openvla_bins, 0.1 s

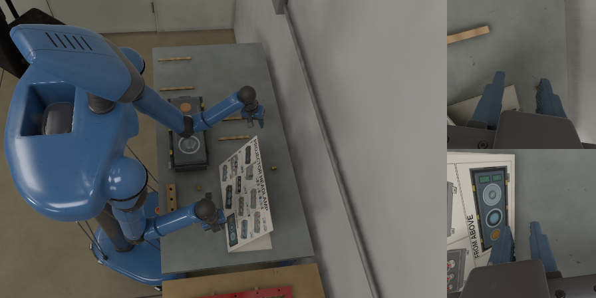R -22 322 1523, 19 47 86, -93 36 1, 22. L 153 -115 1705, 25 48 84, 93 11 -34, 40. Base. Camera 1587, 6 -51 -86

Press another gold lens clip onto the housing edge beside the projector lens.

128 128 128 128 128 128 60 137 131 129 122 117 125 108 128 128 128
